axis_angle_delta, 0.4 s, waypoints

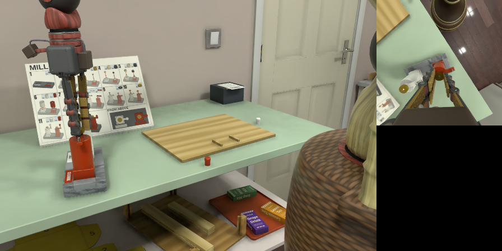R 531 417 1019, 0 0 -100, -79 61 0, 23. Camera -176 615 1253, 77 -55 -33, -59 -81 -2

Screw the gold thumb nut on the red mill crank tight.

position: 0.0 -0.1 0.0; rotation: -0.66 0.73 -0.17 0.1; gripper: 3.4
